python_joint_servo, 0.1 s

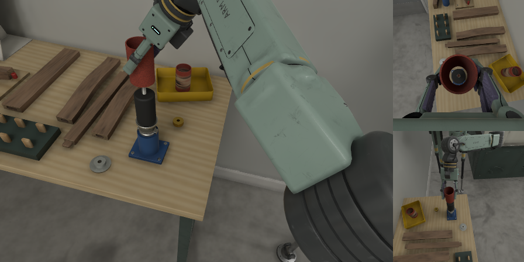R joints -30 109 73 107 94 79 -54, 743 -269 313, 50 -26 -83, -46 -89 0, 52. Torso joints 618. Base. Camera 691 218 625, -12 -66 -74, -99 10 8
arm.servo_j([-0.523, 1.902, 1.282, 1.860, 1.648, 1.376, -0.947])
arm.gripper.move(0.052)
torso.move(0.618)
base.move(0.000, 0.000, 0.000)

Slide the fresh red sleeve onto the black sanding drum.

arm.servo_j([-0.525, 1.890, 1.297, 1.874, 1.664, 1.365, -0.957])
arm.gripper.move(0.044)
